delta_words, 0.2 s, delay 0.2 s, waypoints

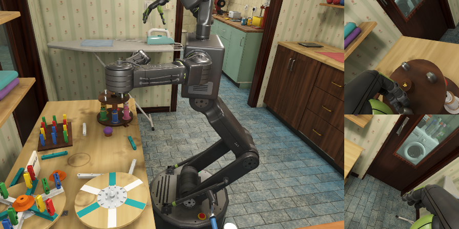R -94 230 1549, 0 100 0, -100 0 6, 96, tips 15 -12 123, 21 106 124, 4 106 125, -13 107 122, -28 104 102. L -217 504 1091, -2 100 2, 97 2 -23, 11, tips 16 -33 124, 24 -58 125, 6 -59 125, -10 -42 57, -21 -41 52. Base. Camera 1437, 3 49 87, 100 -5 0

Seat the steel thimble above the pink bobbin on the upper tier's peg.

R right 0 L down 10 tipaway 0 open 10t500506500i500494500m500494501r501501500l500500500 B500500500
